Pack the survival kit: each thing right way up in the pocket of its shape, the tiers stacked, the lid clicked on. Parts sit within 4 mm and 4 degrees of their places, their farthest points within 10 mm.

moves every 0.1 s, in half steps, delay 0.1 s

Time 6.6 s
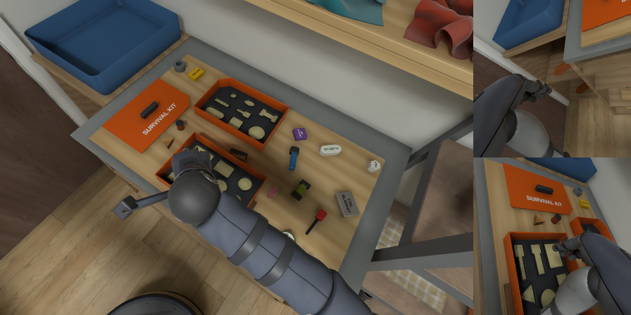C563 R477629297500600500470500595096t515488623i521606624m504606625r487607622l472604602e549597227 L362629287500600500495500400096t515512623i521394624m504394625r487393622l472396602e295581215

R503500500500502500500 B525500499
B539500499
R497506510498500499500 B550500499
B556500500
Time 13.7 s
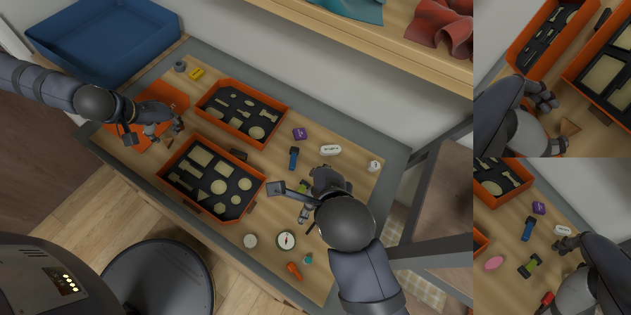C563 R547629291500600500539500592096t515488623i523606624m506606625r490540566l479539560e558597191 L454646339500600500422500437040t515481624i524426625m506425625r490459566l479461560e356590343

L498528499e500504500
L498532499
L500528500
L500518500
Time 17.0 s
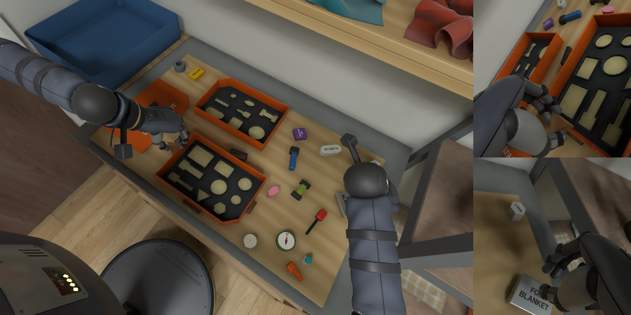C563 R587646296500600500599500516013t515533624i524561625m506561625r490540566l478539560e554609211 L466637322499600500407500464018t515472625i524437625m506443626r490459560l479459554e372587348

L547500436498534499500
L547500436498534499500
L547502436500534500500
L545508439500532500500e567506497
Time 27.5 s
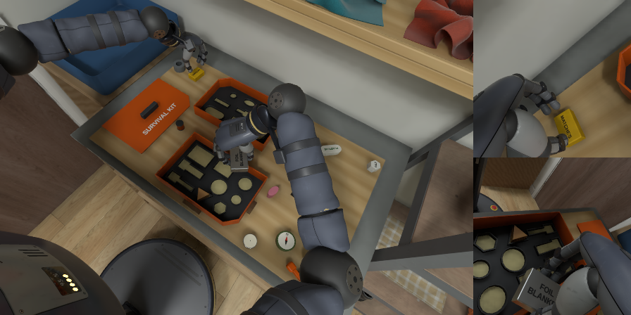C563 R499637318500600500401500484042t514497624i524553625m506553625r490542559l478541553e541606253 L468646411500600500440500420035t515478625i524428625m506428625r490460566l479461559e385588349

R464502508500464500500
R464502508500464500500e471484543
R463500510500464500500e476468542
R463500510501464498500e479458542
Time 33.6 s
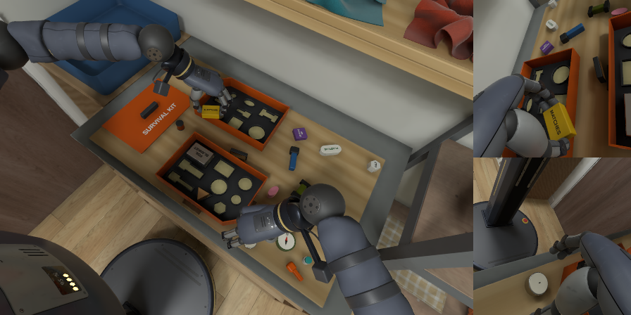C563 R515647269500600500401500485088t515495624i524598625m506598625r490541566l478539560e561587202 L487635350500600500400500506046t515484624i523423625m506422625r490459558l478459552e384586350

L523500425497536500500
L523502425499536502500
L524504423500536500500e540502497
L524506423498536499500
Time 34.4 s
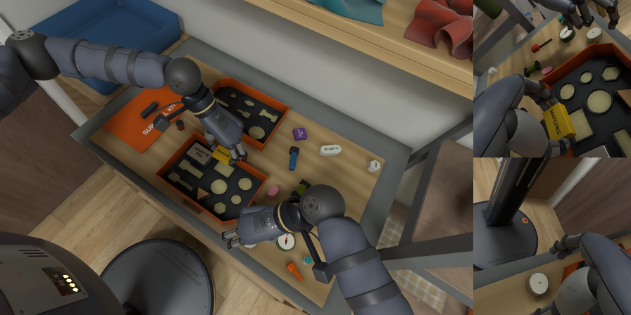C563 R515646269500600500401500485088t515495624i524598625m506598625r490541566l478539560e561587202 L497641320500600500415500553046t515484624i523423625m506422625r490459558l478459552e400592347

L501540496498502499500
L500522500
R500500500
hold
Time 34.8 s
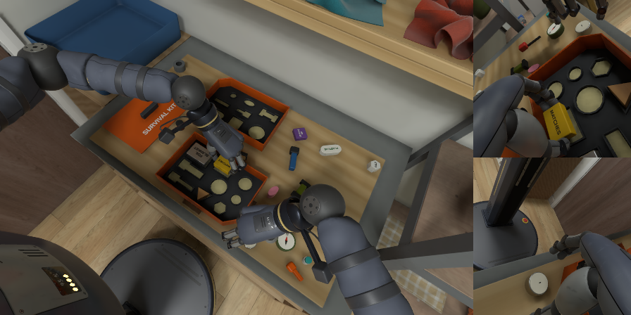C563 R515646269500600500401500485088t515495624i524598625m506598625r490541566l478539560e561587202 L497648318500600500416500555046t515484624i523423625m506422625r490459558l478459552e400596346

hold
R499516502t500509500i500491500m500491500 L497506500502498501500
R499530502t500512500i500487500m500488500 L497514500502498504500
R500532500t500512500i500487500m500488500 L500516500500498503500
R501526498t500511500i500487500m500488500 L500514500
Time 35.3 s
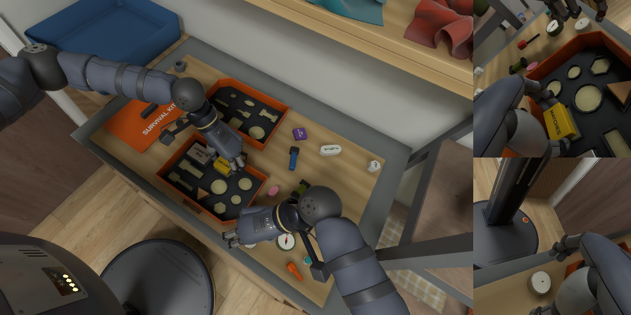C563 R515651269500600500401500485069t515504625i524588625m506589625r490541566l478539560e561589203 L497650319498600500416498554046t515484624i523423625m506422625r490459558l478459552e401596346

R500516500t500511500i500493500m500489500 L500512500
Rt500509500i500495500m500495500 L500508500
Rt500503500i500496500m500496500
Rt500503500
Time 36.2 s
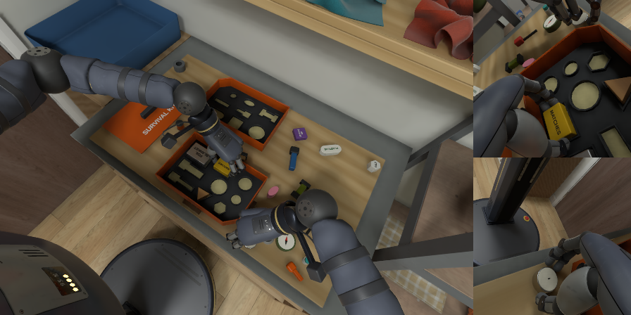C563 R515654269500600500401500485040t515519624i524575625m506574625r490540565l479539559e561590203 L497652319498600500415499553047t515484625i524422626m506422625r490458558l478459552e400597346

Rt500504500 L500500500t500502500i500498500m500498500r500501500
R500502500t500504500i500495500m500495500 L500498500t500503500i500497500m500497500
Rt500504500i500495500m500496500 L500490500
Rt500499500i500499500m500496500 L500480500r500500502l500500502
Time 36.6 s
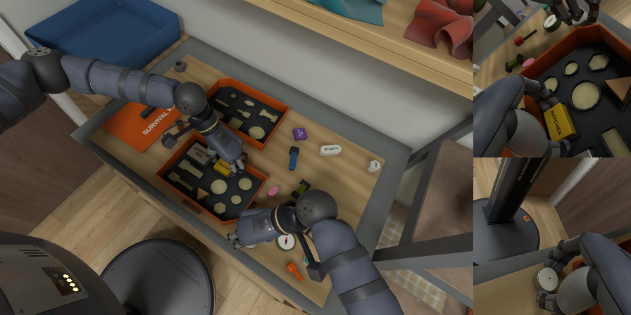C563 R515654269500600500401500485031t515523624i524569626m506569625r490540566l479539560e561590203 L497651318498600500415499553052t515487625i524420626m506420625r490459558l478459552e401597346

Rt499500500m501500500 L500464500l500500503e500474507
Rt500505499i499498499m500499499r500500499l500500499e502494501 L499448502r500499504l500501503
Rt500509498i499496499m500498499r500500497l501500497 L490432510500496500500r500500504l500500503
Rt501506499i500497500m500499500 L477428521500488500500
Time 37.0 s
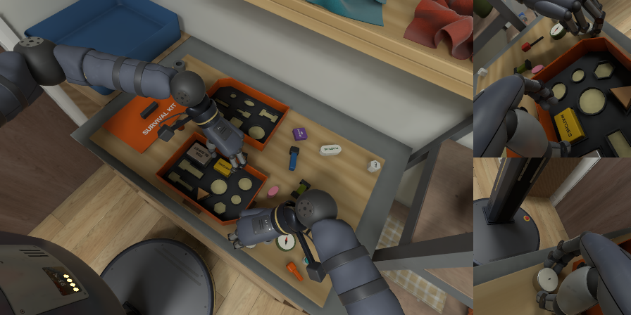C563 R515654269500600500401500485030t515523624i524569625m506568625r490540565l479539559e561589203 L496640319499600500415499552053t515487625i524419626m506419625r490459562l478460556e399591348

R498496499r500500497 L459454539500476500500r500500502l500500502
R498490499m500498500r500500497l500501498 L442486555500468500500r500500502
R498476499 L437502563498464499500r500500502
R498460503r500501498l500501498 L435506564498464499500l501500501e416492500
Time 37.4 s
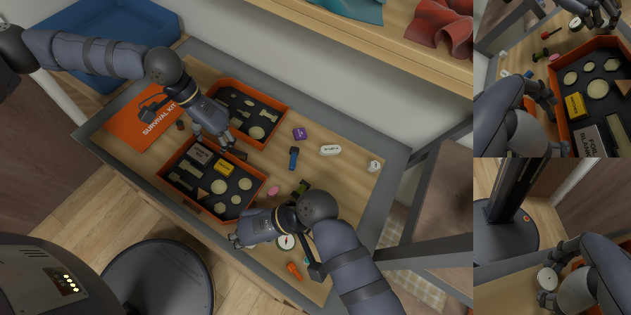C563 R515651269500600500401500485030t515524624i524569626m506568625r490540561l479540556e561589203 L485635330499600500405499532053t515488625i524419626m506419625r490459564l478460558e384587349

R500442517500504500500 L435506564500464500500r500501501e421488496
R498434533500506500500m500498499r500501498 L435504564502462501500r500501501
R494450562500508500500i499496499l500500499 L437506563500462500500l500501501
R492472586498512499500 L438508561500464500500
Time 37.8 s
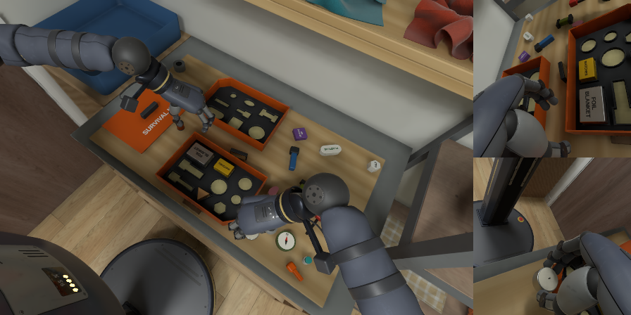C563 R515639277500600501401500489030t516524624i524569626m506568625r490541560l479540554e561586209 L470636344500600500400500504053t515488625i524419626m506419625r490460566l479460559e367586348

R493488597497514500500t500505499 L444522556500470500500
R493494597500514500500t500506499e489500579 L457536545501476498500
R493500594503514500500t501507499m500498499r500501499l500501499e485498578 L475542524500486500500
R493506587503514500500e482500571 L492536507
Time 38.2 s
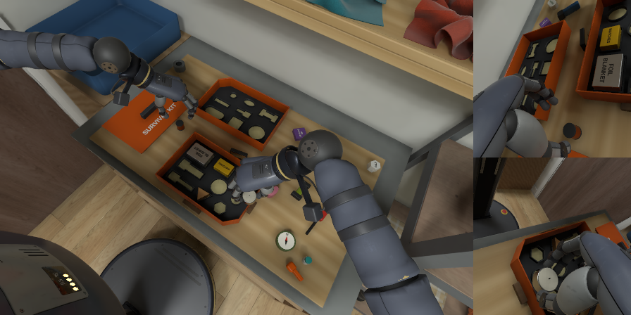C563 R513637298500600499400500500030t515524624i524569626m506568625r490542559l478540554e559586227 L461643354500600500401500485053t515488625i524419626m506419625r490460566l478461559e357587345

R497526562500510500500r500501499e483512550 L500522500502500501500
R498544536500506500500
R498546513
R499536502
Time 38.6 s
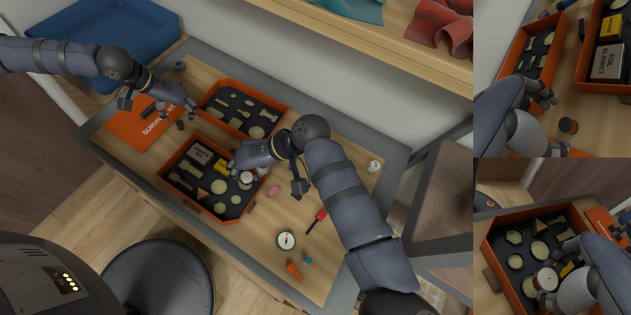C563 R512645308500600499400500505030t516524624i524569626m506568625r490542558l478541553e556590235 L461645354500600500401500485053t515488625i524419626m506419625r490460566l478461559e358588345

R501520498
hold
hold
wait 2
R499506502 L500510500t500496500i500504500m500504500
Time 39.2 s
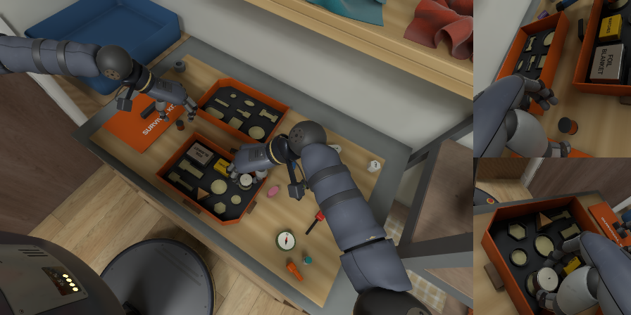C563 R512648307500600500400500505030t516524624i524569626m506568625r490542558l478541553e555591235 L461645354500600500401500485053t515488625i524419626m506419625r490460566l478461559e358588345

R500516503497500500500 L501520498t500488500i500512500m500512500
R502518501496500502500 L501526498t500496500i500502500m500502500l501500500
R500514500 L502524501t500498500i500502500m500502500
R500510500 L500520500t500496500i500504500m500504500
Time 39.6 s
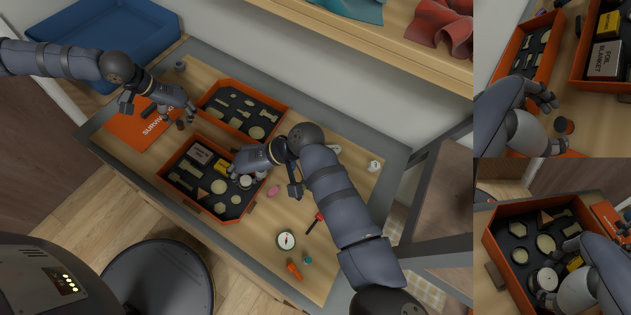C563 R512651308499600498400499505030t516524624i524569626m506568625r490542558l478541553e555593236 L461650354500600500401500485040t515481625i524426626m506425625r490460566l479461559e358590344

R500508500 L498514499t500496499i500505499m500504499
Lt500497500i500503500m500503500
L500502500t500497500i500502500m500501500
R500500500 Lt500494499i500503500m500503500r500499498l500500499
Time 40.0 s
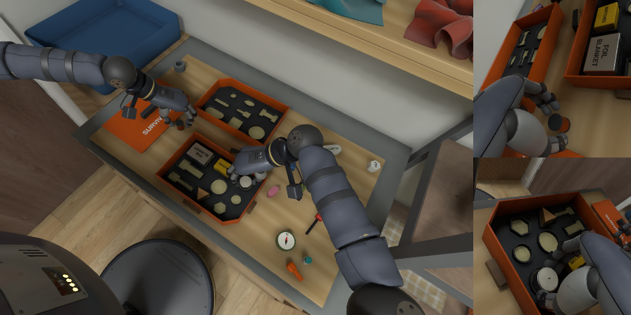C563 R512652308499600498400499505030t516524624i524569626m506568625r490542558l478541553e554593236 L461652354500600500401500485034t515478624i524429625m506429625r490460566l479461559e358591344

Lt500498500i500501500m500501500r500499500l500500501
Rt500505499i500497499m500498500r500500499 Lt500497500i500504500m500504500l500500501
Rt500502500i500499500m500499500 L500500500t500497500i500505500m500504500r500500501
R500502500t500499500i500501500m500501500r500500501 Lt500496500m500505500
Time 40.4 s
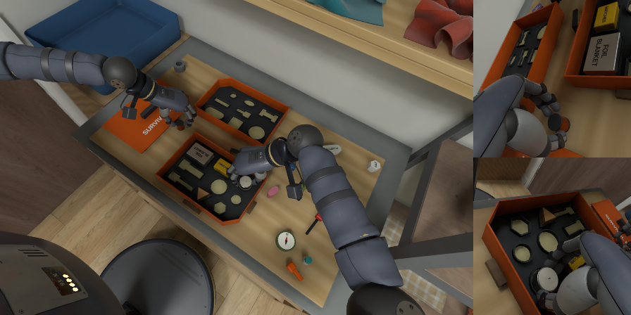C563 R512652308499600498400499505030t516524624i524569626m506568625r490542558l478541553e554593236 L461652354500600500401500485027t515474624i524433625m506432625r490459566l479461560e358591344

Rt500498500i500502500m500502500r500500501 L500502500t500496500i500505500m500505500
R500498500t500497500i500503500m500503500 Lt500496500i500505500m500505500
R500490500m500503500 L500502500t500501500i500505500m500505500
R500480500t500499500i500503500r500499501l500500501 Li500500499m500505500
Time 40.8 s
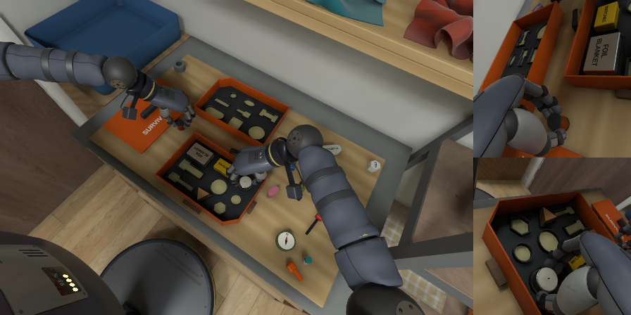C563 R512652308499600498400499505035t515521624i524572626m506570625r490542558l478541553e555593236 L461653354500600500401500485018t515471625i524438626m506438625r490459566l479461560e359591344

R501464498i500501500m500502500r500500502l501498503 Lt500495499i499502499m500501499l500500499
R501450498r500500502l500499503e507474498 Lt501489498i499503499m500501499r500500497l500500497
R509440502500508500500r500500502e509466494 Lt500492498m500499499
R522442504500516500500r500500502l500500502 Lr500500497
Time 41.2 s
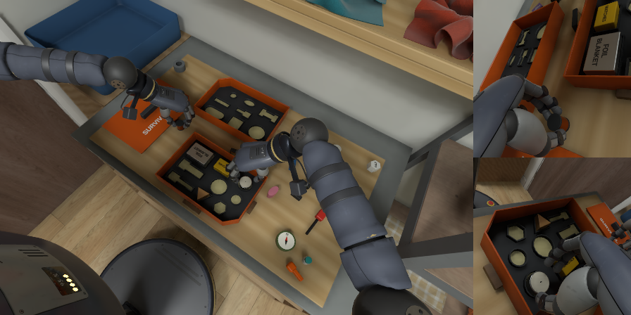C563 R513643308499600498400499506037t515521624i524573626m506573625r490542560l478540555e556588235 L461653354500600500401500485017t515470624i524438625m506438625r490459564l478461558e358591344

R538462506500524500500 L500496500t500495499m500501499r500500497l501499498
R551484508500532500500r500500502 L500490500m500502499l501499498
R554496510500536500500l500500502 L502474501
R554500508500536500500r499500502 L501454498t501495499r500499498l500500498e499476504
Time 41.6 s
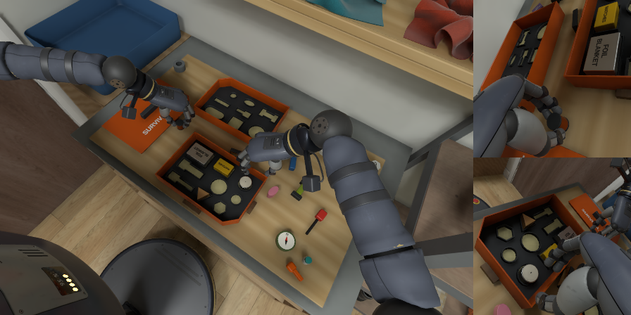C563 R522636309499600498404499527037t515521624i524573626m506573625r490542563l478540557e558586229 L461651354500600500401500485017t515470624i524438626m507438625r490459561l479460555e358591344

R554502508500538500500 L507432490e502468507
R556502509501538498500r500499501l501500501 L515422479t501494499e511468508
R556504509501536498500r500499501 L536440454498498499500
R556504509500536500500 L554466430
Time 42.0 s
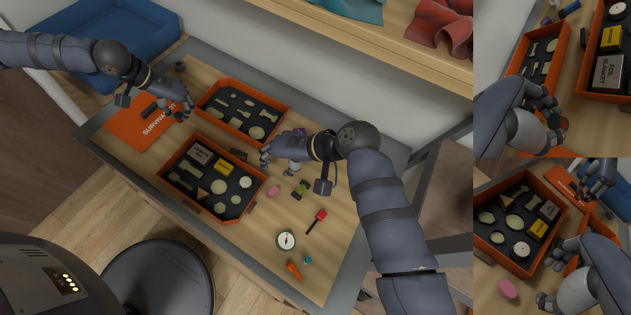C563 R534636311499600499415499553037t515521624i524573626m506573625r490541564l478540559e560585223 L463637351500600500401500485017t515470625i524438626m507438625r490459560l479460554e361585346

R554502510500536500500r500499501 L564486420500498500500i500504499r500499499
R554502510501536498500e504490481 L566496417500496500500t502494498
R554502508501536498500e504488481 L564500416l500499499
R554502508501536498500 L563500415500498500500i499505498
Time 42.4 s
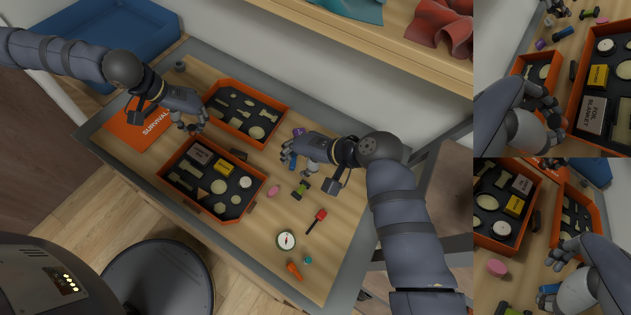C563 R546637314498600499433499574037t515521624i524573626m506573625r490540566l479540559e561584219 L478634333500600500401500483017t515470624i524438626m507438625r490458559l479460554e378586349

R554502510501538498500 L563500417
R554502510500538500500 L563500417500498500500m500503500r500500499
R554502508500536500500 L563500417500496500500t501493499e602504486
R554502508501536498500 L563500417e601500480
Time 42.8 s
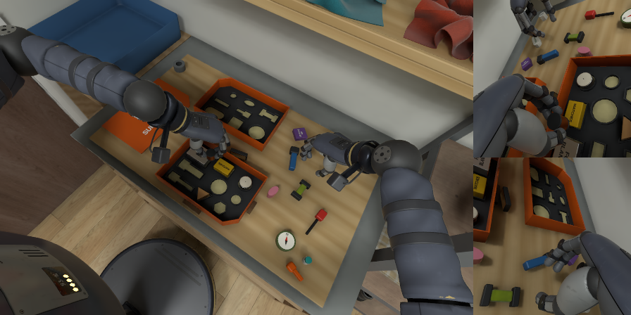C563 R558638316498600500457499590037t515521624i524573626m506573625r490540566l479540559e561583217 L492634314500600500402500481017t515470624i524439625m507438625r490458558l478459553e399589348

R553502509501536498500 L562504419500498500500l500500499
R554502510498536499500 L556512427500498500500
R554502510498536499500 L537534453
R553502509501536498500 L517554477
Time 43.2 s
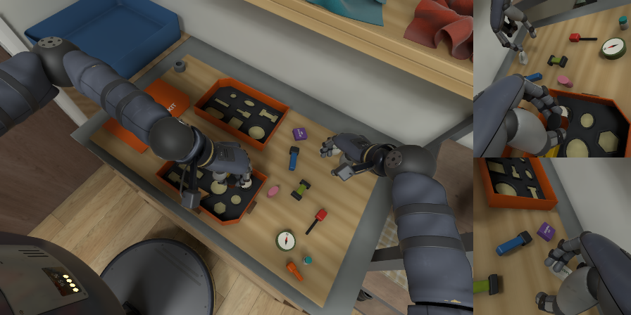C563 R571638318499600500484500599037t515521624i524573626m506573625r490540566l479540559e561582218 L505636297500600500402500480017t515470625i524439625m507438625r490458558l478459552e417592342

R552500511501536498500 L503554492
R552500511500538500500e499488514 L498540499
R553502509498538499500 L499522502
R554502510500536497500
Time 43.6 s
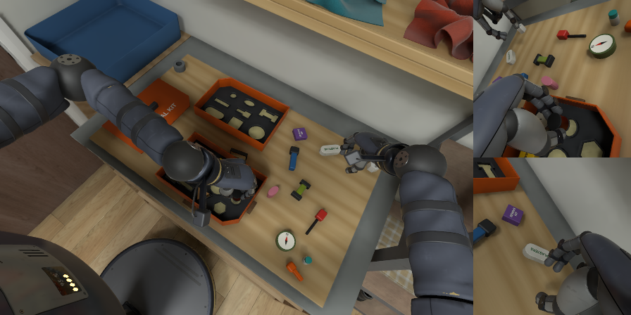C563 R583639320499600500513500599037t515521624i524573626m506573625r490540566l479540559e561580220 L506647296500600500402500479017t515470625i524439625m507438626r490458558l478459552e417597340

R556502509501536498500
R553504509500536500500
R553504509498536499500
R554506510500536497500
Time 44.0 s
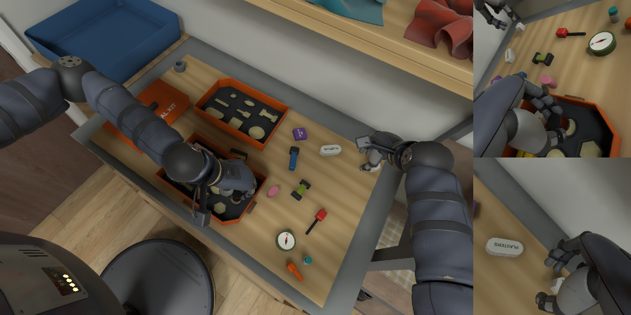C563 R595639322499600500540500592037t515521624i524573626m506573625r490540566l479540559e560580226 L506647296500600500402500479017t515470625i524439625m507438626r490458558l478459552e417597340

R554510510501538498500
R551514508500536500500
R535522506498524499500
R518528503500512497500
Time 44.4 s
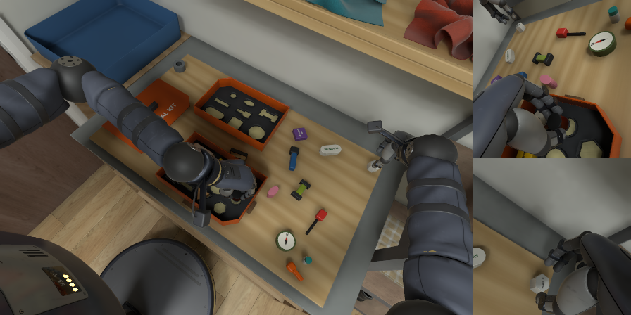C563 R606642324499600500563500578037t515521624i524573626m506573625r490540566l479540559e557582234 L506647296500600500402500479017t515470625i524439625m507438626r490458558l478459552e417597340

R507518500
R503504500500502500500
hold
hold
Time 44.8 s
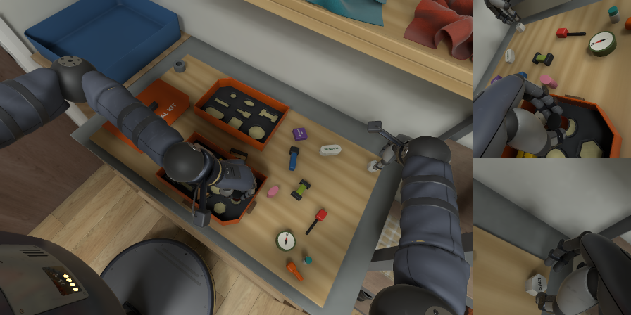C563 R608645324500600500566500575037t515521624i524573626m506573625r490540566l479540559e556583236 L506647296500600500402500479017t515470625i524439625m507438626r490458558l478459552e417597340

R496512502t500501500i500499500 L498508499504500501500
R496524502e498504509 L498516496507500500500
R499528502500498500500 L500518497504500501500
R500520500 L500514500e504500498
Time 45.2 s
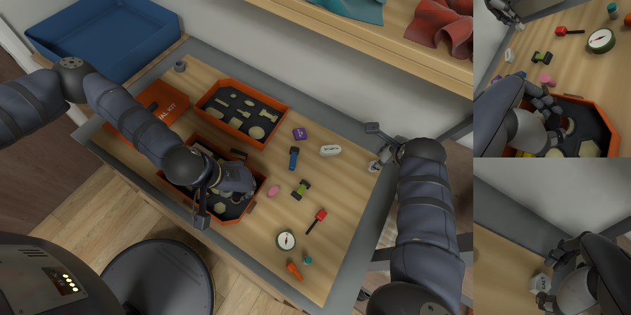C563 R608649325500600500565500576036t516521624i524572626m506573625r490540566l479540559e556584237 L506649295500600503402500479017t515470625i524439625m507438626r490458558l478459552e418599340

R498516499 L500510500
R500512500 L498508499
L498506499
hold
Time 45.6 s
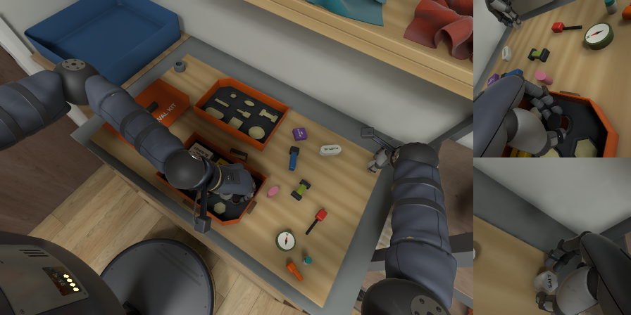C563 R608652325500600500565500576036t516521624i524572626m506573625r490540566l479540559e555585237 L506651296499600503402500479017t515470625i524439625m507438626r490458558l478459552e418599339

hold
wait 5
R500500497t499505500i500494500m500496500 L500500500t501496499i499502499m500501499
Lt501500500i500501500m500501500
R500502500i500494500m500496500 Lt500502500i500499500m500498500
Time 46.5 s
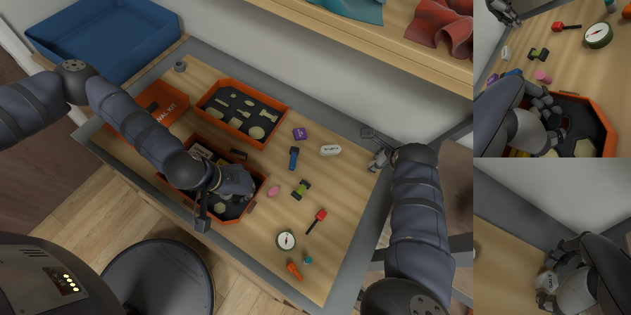C563 R608652324500600500565500576032t515524624i524569626m506571625r490540566l479540559e556585237 L506652296499600503402500479017t516470625i524438625m507438625r490458558l478459552e418599339

Rt500504500i500494500m500496500 L500498500t500503500i500497500m500497500
R500502500t500499500i500494500m500496500 L500492500t500503500i500496500m500496500
Ri500499499m500496500 L500480500i500497500
Ri499500499m500495500 L498462499t500501500m500497500r500502503l500501503
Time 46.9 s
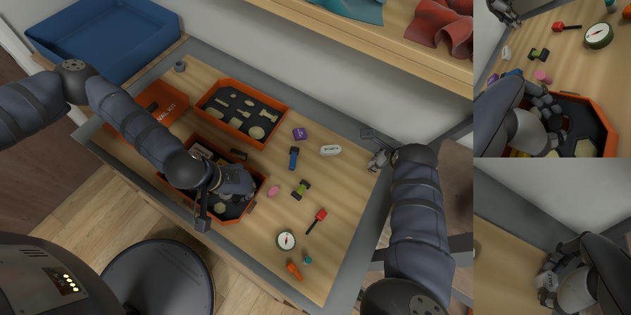C563 R608652325500600500565500576025t514525625i524564626m506566625r490540566l479540559e556586237 L506650296499600503402500479024t516474625i524435625m507435625r490458558l478459552e418598340

Rt501501500m500495500 L499446502t499500500m500499500r500501505
R498496499t501504500i499497500m500500499 L502434514500506500500t499499500r500501504
R497490500t501509498i500495499m500499499r500500498l500500499 L503432530500514503500l500500502
R494476498t500510498r500500497l500500497 L501456553499524504500r500500502e469458522
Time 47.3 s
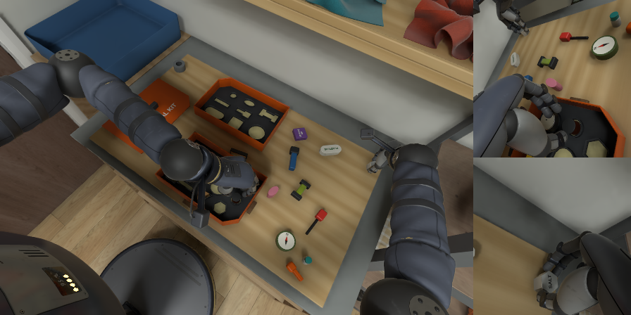C563 R608652324500600500565500576025t515524625i523564626m506564625r490540566l479540559e556585237 L506638298499600503401500483025t515474625i524434625m507433625r490459562l478460555e417590342

R484462495501496498500i500495499m500497499 L502484571496534505500
R454460488501486498500t500505499i499496499r500500497 L502498581496536505500r500500502l501500502
R422468477500476500500r500500497l501501498 L504500582498536503500r500500502
R407476468499472502500t500506499l501501498 L506500579499538504500
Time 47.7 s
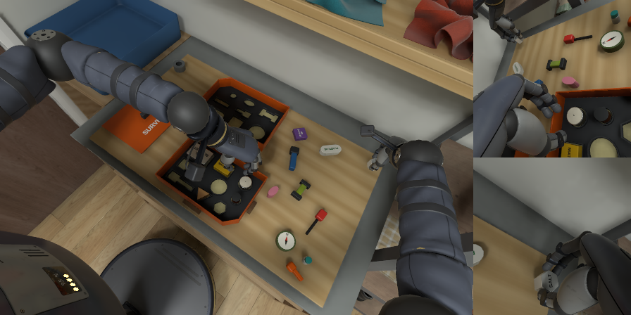C563 R600645323501600500559499581024t515525624i524564626m506565625r490540562l478540556e560580226 L506634313496600502400496507025t515473625i524434625m507434625r490459564l478460557e409586346

R401482466499470502500t501507499i499495499r500501498l500501498 L504504575499538504500l500500501
R398486470499468502500t501508498r500501498l500500498e509484444 L502524561499530504500r500501501
R397488471499468502500l500500498e506486452 L501546543500520503500l500501501
R398486470500468503500r500501498e504488454 L502550521500510500500
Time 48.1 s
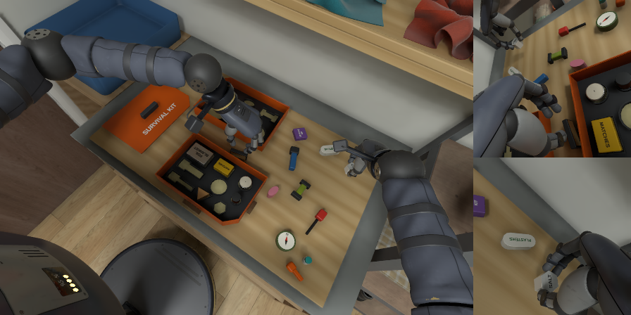C563 R579641315501600500539500592024t515525624i524564626m506564625r490541559l478541554e562577213 L507638328493600502405493531025t515473625i524434625m507434625r490460566l478460558e410589345

R398488467500470503500 L499542504500504500500l500501501
R397488469499470502500r500501499l500501499 L498522499
R397488469500468500500
R398488470500468500500 L500500500
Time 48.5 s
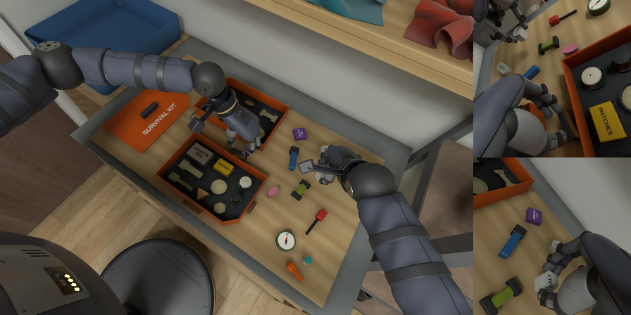C563 R556638308501600500517500599024t515526624i524564626m506564625r490542558l478541552e562576205 L507645330493600502406493534025t515473625i524434625m507434625r490460566l478461559e410593344

R398488470499468502500
R398488470499468502500
R398488470499470502500e501492496
R399488468499470502500e500490503
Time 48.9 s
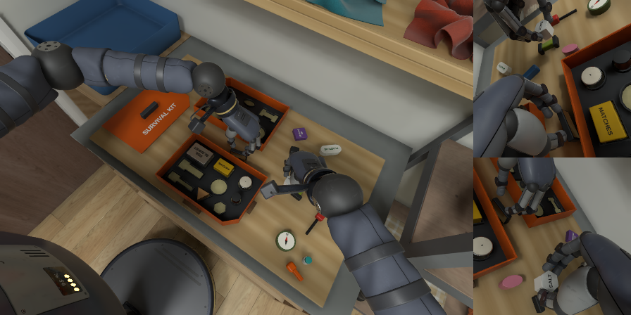C563 R533636301501600500493500600024t515526624i524564626m506564625r490542558l478542552e562575202 L507645330493600502406493534025t515473625i524434625m507434625r490460566l478461559e410592344

R399488468499470502500t500507499
R401490469499470502500t500505500m500498500l501499501
R404494472500470500500t500506499r500500501
R410504474500472500500t501506499i500496499
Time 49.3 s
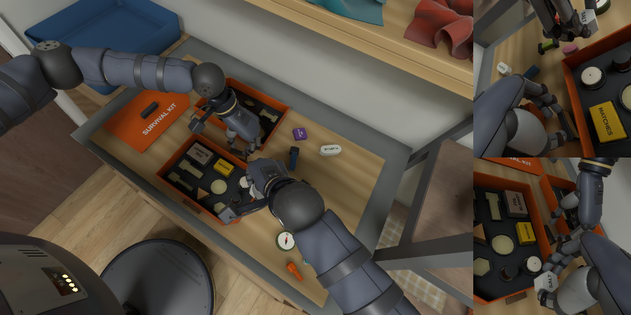C563 R511633294501600500470500595024t514525625i524563626m506564625r490542558l479541552e562575205 L507645330493600502406493534025t515473625i524434625m507434625r490460566l478461559e410592344

R418516477499476502500m500498499l500500501
R441536482499484502500r500500501
R468554489499490502500e500524517
R486554495e499522512
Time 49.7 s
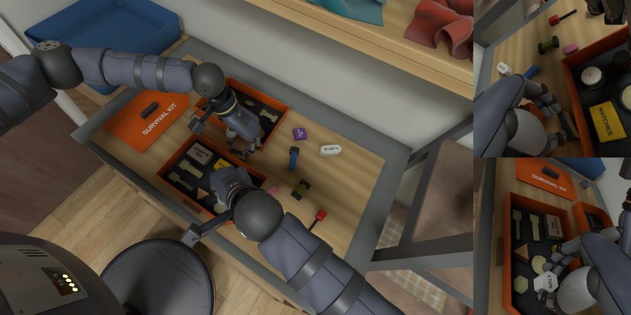C563 R496639290501600500456501590024t514525625i524563626m507564625r490542559l478541554e562579211 L507645330493600502406493534025t515473625i524434625m507434625r490460566l478461559e410592344

R496542499e500516507
R500522500e499512502
Re501506496
hold
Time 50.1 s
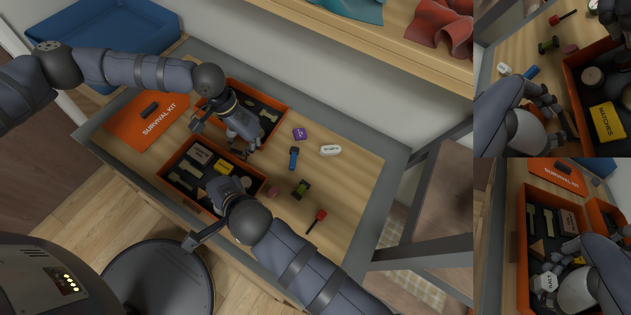C563 R495647289500600499455501589024t514525625i524563626m507564625r490542559l478541554e562582212 L507645330493600502406493534025t515473625i524434625m507434625r490460566l478461559e410592344

hold
hold
hold
R499500502
hold
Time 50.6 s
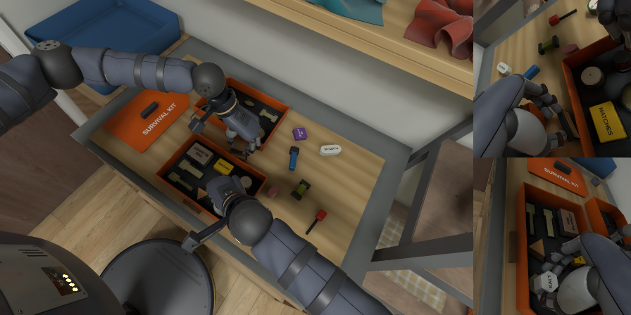C563 R495647289500600499455500589024t514525625i524563626m507564625r490542559l478541554e562582212 L507645330493600502406493534025t515473625i524434625m507434625r490460566l478461559e410592344

hold
hold
R499508502499500504500 L500504500t500507500i500492500m500492500
R498514503497502508500 L501510498t500516500i500484500m500484500
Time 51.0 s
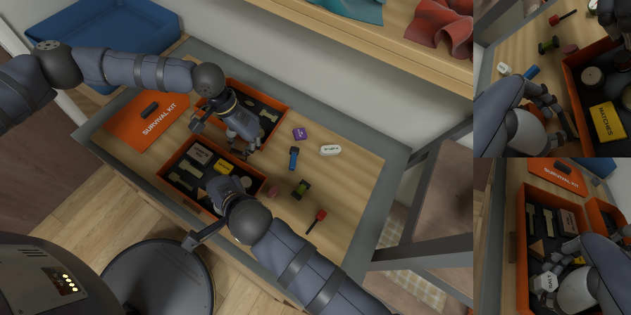C563 R495647290499600499455500589024t514525625i524563626m507564625r490542559l478541554e562582212 L507645330493600502406493534027t515474625i524433625m507432626r490460566l478461559e410592344

R498516503 L501514498t500517500i500483500m500483500
R499514502 L500514500
R500512500 L498518499t500505499
R500508500 L498522499
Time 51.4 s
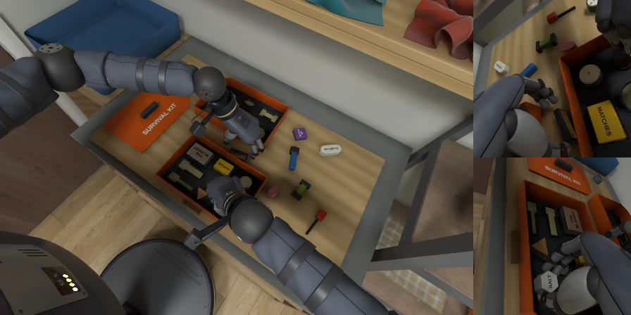C563 R494651290497600498456500590024t514525625i524563626m507564625r490542559l478541554e561584213 L508649330493600502406493534060t515490625i524416625m507416626r490460566l478461559e410594344

L500518500
L500514500
R500500500 L500508500
hold
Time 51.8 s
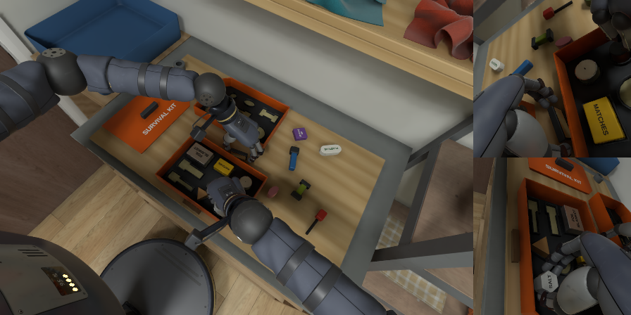C563 R494651290497600498455500590024t514525625i524563626m507564625r490542559l478541554e561584213 L508652330493600502406493534060t515491624i524416625m507415626r490460566l478461559e410596343

hold
Rt502505499i499497499m500499500 Lt500494500i500505500m500504500
R500502500t501502500i500499500 L500502500t500493500m500505500
R500500500t500499500i500501500m500501500 Li500505500m500505500
Rt499498500i500502500m500502500 L498502499t500495500i500505500m500505500
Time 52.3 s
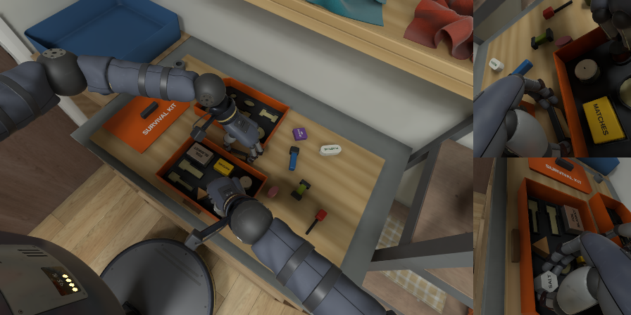C563 R495651290497600498456500590025t515524625i524564626m507565625r490542559l478541554e561584213 L508652330493600502406493534052t515486624i524420625m507419626r490460566l478461559e410596343

R500490500t499497500i500503500m500504500 Lt500501500i499500500m500506500
R500480500t500497500i500504500m500504500 Lm500502500
R498466499t500499500i500505500r500499502l500500501 Lt501496500i499502500m500501499r500500499
R503454500500498500500t500501500m500502500r500500502l500500502 Lt501491500i500504500m500502499r500500497l501499498
